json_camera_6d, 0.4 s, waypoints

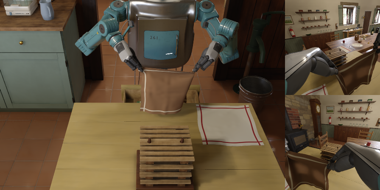R -8 -111 1225, 64 64 43, 0 56 -83, 0, tips 15 40 125, 16 53 126, 7 45 63. L 224 -109 1226, -60 66 45, 8 -51 86, 0, tips 14 -39 126, 17 -52 126, 7 -45 63. Base. Camera 1779, 0 -78 -62
{"right": {"position": [-0.008, -0.111, 1.225], "rotation": [0.772, -0.526, -0.357, -0.002, 0.560, -0.828], "gripper": 0.000, "thumb": [0.015, 0.040, 0.125], "index": [0.016, 0.053, 0.126], "middle": [0.007, 0.045, 0.063]}, "left": {"position": [0.224, -0.109, 1.226], "rotation": [-0.793, -0.554, -0.253, 0.083, -0.510, 0.856], "gripper": 0.000, "thumb": [0.014, -0.039, 0.126], "index": [0.017, -0.052, 0.126], "middle": [0.007, -0.045, 0.063]}, "base": [0.000, 0.000, 0.000]}

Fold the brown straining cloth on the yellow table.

{"right": {"position": [-0.008, -0.113, 1.229], "rotation": [0.787, -0.508, -0.350, 0.001, 0.567, -0.823], "gripper": 0.000, "thumb": [0.017, 0.061, 0.116], "index": [0.020, 0.032, 0.117], "middle": [0.007, 0.045, 0.063]}, "left": {"position": [0.224, -0.111, 1.229], "rotation": [-0.828, -0.561, 0.026, 0.294, -0.394, 0.871], "gripper": 0.000, "thumb": [0.017, -0.062, 0.117], "index": [0.020, -0.032, 0.117], "middle": [0.007, -0.045, 0.063]}, "base": [0.000, 0.000, 0.000]}
